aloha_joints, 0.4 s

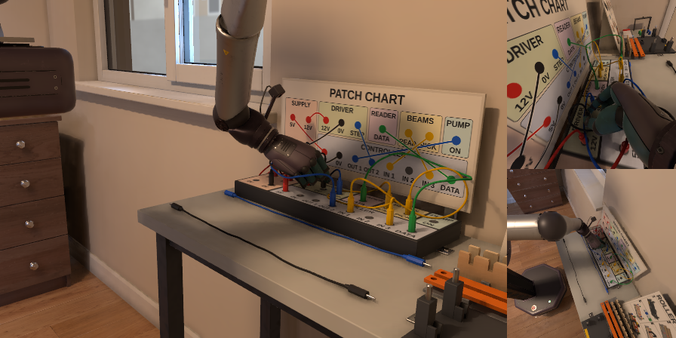R joints 21 87 42 83 48 -77 16, 667 -57 62, 70 -7 -71, -9 -100 2, 0, tips 16 36 124, 16 56 126, 7 45 63, -10 43 56, -22 42 51. Torso joints 777. Base. Camera -98 -701 332, 64 73 -25, 75 -66 1
[0.366, 1.512, 0.729, 1.457, 0.833, -1.337, 0.286, 0.00, 0.016, 0.036, 0.124, 0.016, 0.056, 0.126, 0.007, 0.045, 0.063, -0.010, 0.043, 0.056, -0.022, 0.042, 0.051, 0.777, 0.000, 0.000, 0.000]

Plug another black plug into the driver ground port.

[0.355, 1.533, 0.722, 1.437, 0.831, -1.330, 0.287, 0.00, 0.019, 0.069, 0.108, 0.024, 0.021, 0.106, 0.007, 0.045, 0.062, -0.010, 0.043, 0.056, -0.021, 0.042, 0.051, 0.777, 0.000, 0.000, 0.000]
